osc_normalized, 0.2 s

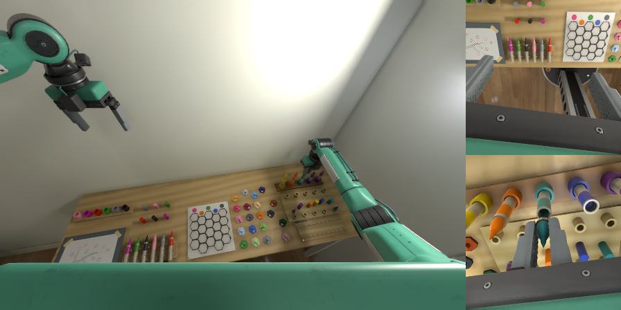R 659 -416 141, -1 0 -100, 18 -98 -1, 14. L 503 366 599, 0 0 -100, 0 -100 0, 110. Base. Head 0 49. Camera 135 1 902, 65 0 -76, 0 -100 0

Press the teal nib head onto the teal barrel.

[0.025, -0.004, -0.001, 0.000, 0.000, 0.000, 0.84, -0.002, 0.001, 0.000, 0.000, 0.000, 0.000, -1.00, 0.000, 0.000, 0.000, 0.000, 0.000]
